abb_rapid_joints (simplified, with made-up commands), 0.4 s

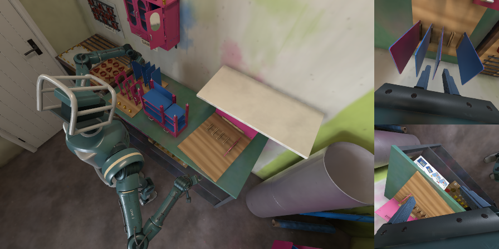R joints -49 53 44 135 59 -75 -54, 305 -420 169, 42 0 -91, -85 34 -39, 110. L joints 112 68 -121 76 89 -58 23, 560 531 262, 42 12 -90, -26 97 1, 30. Torso joints 492. Base. Camera 102 -559 1234, 34 38 -86, 78 -63 3
T_ROB_R: MoveAbsJ [-48.7,52.7,43.8,135.1,59.0,-75.3,-53.8], v10, fine, tool0;
T_ROB_R: g_MoveTo 110.0;
T_ROB_L: MoveAbsJ [112.3,68.4,-121.1,76.2,89.5,-58.0,23.4], v10, fine, tool0;
T_ROB_L: g_MoveTo 29.8;
Set_torso [492.1];
Set_base [0.0,0.0,0.0];

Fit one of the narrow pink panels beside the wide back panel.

T_ROB_R: MoveAbsJ [-48.7,52.6,43.9,135.2,59.0,-75.3,-53.9], v10, fine, tool0;
T_ROB_L: MoveAbsJ [107.4,65.9,-121.1,72.7,89.8,-53.9,23.1], v80, fine, tool0;
Set_base [0.0,-0.1,0.0];
